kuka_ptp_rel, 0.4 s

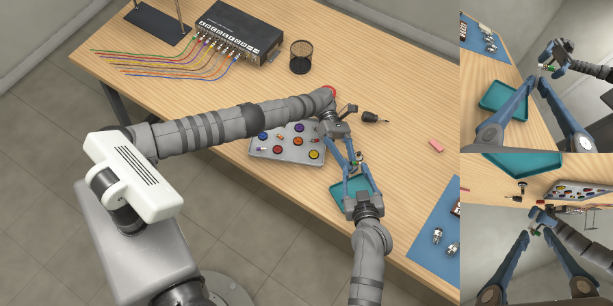R joints 52 42 -59 102 98 -33 -27, 621 -18 168, 44 85 -29, -90 41 -16, 33. L joints 82 -8 144 33 -8 -142 139, 633 13 118, -21 -98 -3, -85 17 50, 5. Camera 92 -465 1393, 17 47 -86, 89 -45 -7

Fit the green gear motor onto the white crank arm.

R: PTP_REL {A1 -0.41, A2 -0.52, A3 0.14, A4 6.75, A5 -25.43, A6 -6.33, A7 13.29}
R: GRIP(27.5)
L: GRIP(0.0)
